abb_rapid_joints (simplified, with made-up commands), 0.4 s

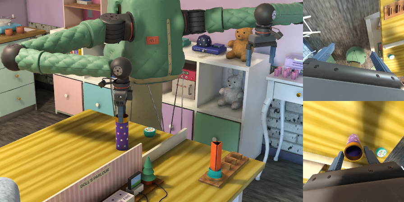R joints 73 72 -76 124 -95 91 -11, 619 -380 146, 0 0 -100, -89 47 0, 61. L joints 103 52 -89 113 102 -97 62, 700 227 339, 0 0 -100, 0 -100 0, 110. Torso joints 589. Base. Camera 2237 -949 873, -86 37 -36, 39 92 1
T_ROB_R: MoveAbsJ [73.4,71.7,-75.6,123.6,-95.5,91.4,-11.1], v10, fine, tool0;
T_ROB_R: g_MoveTo 61.4;
T_ROB_L: MoveAbsJ [103.4,51.9,-89.3,112.7,101.7,-97.1,61.6], v10, fine, tool0;
T_ROB_L: g_MoveTo 110.0;
Set_torso [588.6];
Set_base [0.0,0.0,0.0];

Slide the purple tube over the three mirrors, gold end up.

T_ROB_R: MoveAbsJ [71.1,71.5,-76.4,123.2,-97.5,89.2,-11.2], v80, fine, tool0;
T_ROB_L: MoveAbsJ [103.4,51.9,-89.3,112.8,101.7,-97.0,61.6], v10, fine, tool0;
